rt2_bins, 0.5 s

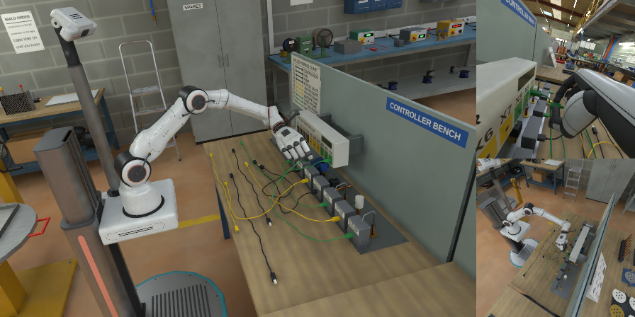R 792 0 190, 39 -39 -84, -15 -92 36, 0, tips 23 53 154, 27 82 157, 9 64 89, -14 61 79, -31 60 72. Base. Camera 278 -1170 912, 15 87 -47, 97 -22 -11

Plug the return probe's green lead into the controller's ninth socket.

0 134 128 128 129 128 128 255 127 119 133 126 136 133 128 129 127 128 129 127 127 128 127 128 128 128
